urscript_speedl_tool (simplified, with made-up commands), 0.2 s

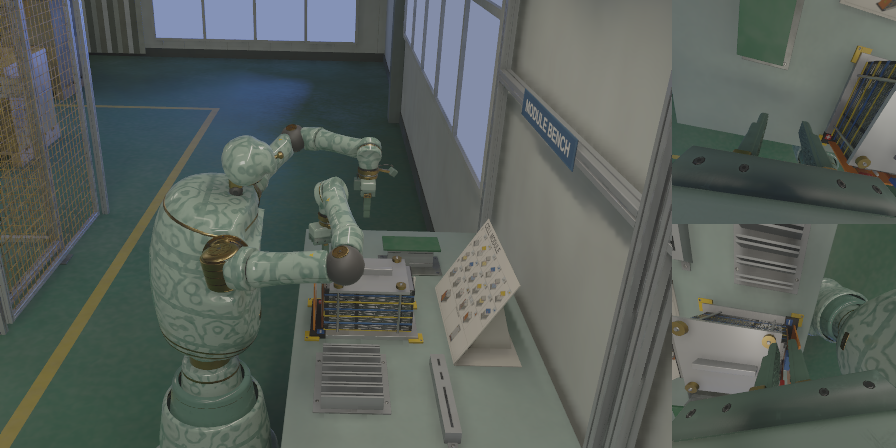R 2 889 1629, 0 100 0, -93 0 -37, 13. L 121 908 2033, 0 100 0, -1 0 -100, 44. Base. Camera 1155, 1 43 90, 100 -2 0

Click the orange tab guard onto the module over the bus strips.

right: speedl(in_tool([0.184, -0.001, -0.053, 0.00, 0.01, -0.66]), a=5)
right: rq_move(224)
left: speedl(in_tool([0.000, 0.000, 0.000, 0.00, 0.00, 0.00]), a=5)
left: rq_move(153)
set_base([0.000, 0.000, 0.00])
